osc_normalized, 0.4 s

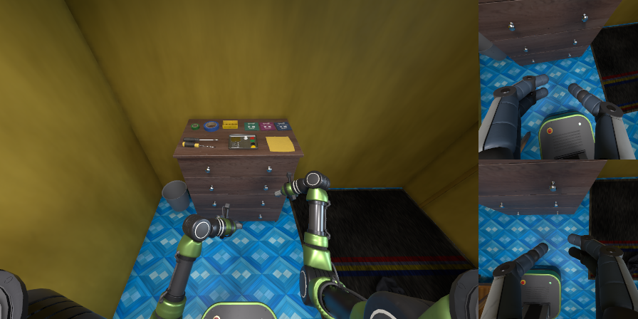R 595 -232 111, 37 3 -93, 9 -100 0, 30, tips 0 -24 145, 12 23 147, -12 23 147. L 454 38 110, 56 -15 -82, -26 -97 0, 30, tips 0 24 146, 12 -23 147, -12 -23 146. Base. Head 0 43. Camera 116 -1 813, 73 0 -68, 0 -100 0

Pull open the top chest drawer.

[0.005, 0.000, -0.118, 0.000, 0.000, 0.000, 0.51, 0.000, 0.000, 0.000, 0.000, 0.000, 0.000, 0.000, 0.000, 0.000, -0.001, -0.004, -0.116, 0.000, 0.000, 0.000, 0.51, 0.000, 0.000, 0.000, 0.000, 0.000, 0.000, 0.000, 0.000, 0.000, 0.000, 0.000, 0.000, 0.000, 0.000]
